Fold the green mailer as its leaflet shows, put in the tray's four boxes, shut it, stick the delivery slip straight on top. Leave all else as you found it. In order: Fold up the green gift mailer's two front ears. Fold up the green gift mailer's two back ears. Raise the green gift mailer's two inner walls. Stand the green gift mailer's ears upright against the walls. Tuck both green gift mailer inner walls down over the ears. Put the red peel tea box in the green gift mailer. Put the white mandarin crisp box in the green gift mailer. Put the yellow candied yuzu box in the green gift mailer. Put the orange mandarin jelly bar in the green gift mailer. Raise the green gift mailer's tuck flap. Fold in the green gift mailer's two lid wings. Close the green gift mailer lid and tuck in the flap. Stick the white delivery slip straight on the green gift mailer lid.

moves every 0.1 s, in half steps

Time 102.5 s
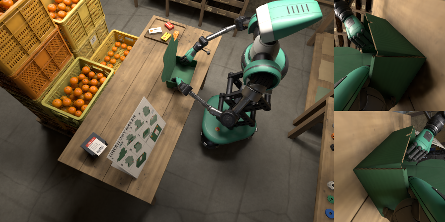C562 R534841544439576521468500405004t515540623i520558625m504559625r488559621l473559609e644790594 L516842484438577518472500404004t515460622i520442625m504441624r488441622l472441610e600799398

R498504499 L498504499
hold
hold
R498512499501502498500t504525488i500486495m500493497l501497499 L499516497498498499500t504475488i498514494m501505497l500503499
R498522499t503520491i500489496m500495498r500497499l501498499 L499526497497496501500t503481492i498511496m501504498r500503499
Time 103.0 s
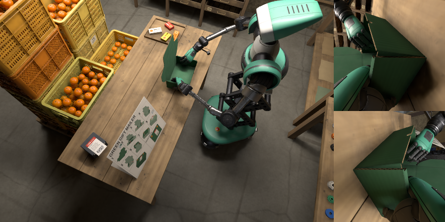C562 R534841544439576521468501405004t515539623i520558625m504558625r488559621l473558609e644790594 L516842484438576517472499404004t515461622i522443625m504442624r488441622l472442610e600799398

R500532500503504499500t503516493i500491497m500496498 L499536497496496500500t503484494i499508497m501503499l500502499
R500540500504504495500t503513495i500493498m500497499r500498499l501499500 L499544497495496498500t503487496i500506498m500502500r500502499
R498542499506506492500t502511496 L498546499492494499500t503489496i500509497
R497542501510508493500t503510497r500499500 L498546499487492499500t503490497i500508497m500501499
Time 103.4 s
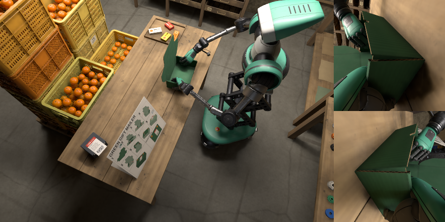C562 R534843543440576525466503406005t512538623i521557625m504558624r487558621l473558609e643792592 L517843484437576513476497403005t513463623i521443625m504442625r487442621l471443609e600800399

R497542501511510494500t504510497i500494498m500498499l500499500 L496546498487492501500t503491497l501501500
R497540503511510494500t504509497i499495498 L496544498488492503500i499506498
R496536505510506498500m500499500 L495540496t504491497
Rt504509498i500496499 Lt504492498i500505498r500501500
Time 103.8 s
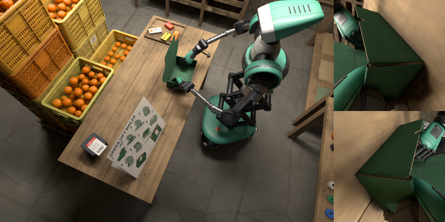C562 R534844543444577531461509408006t512537623i520557625m504558624r487558621l473557609e642795589 L517845484436577506480491402006t512463623i520443625m504442624r487442621l472443609e600801401

Rt504508498l500499500
hold
L495538496496496505500
Lt504492498
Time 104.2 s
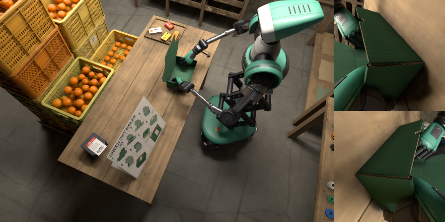C562 R534844543444577531462509408006t512537623i521557625m504558625r487558621l472556609e642795589 L517845484436577506480491402006t512463623i521443625m504442624r487442621l472443609e600801401

hold
L495536496
R495520506504500506500 L495526496499500506500
R492508507500498509500t503506499i500497499m500499500 L493514497503502508500t503494498i500504499m500500501
R492498507499496513500t501502500i500499500 L488504497506504511500t501498500i500501500m500500501r500501500
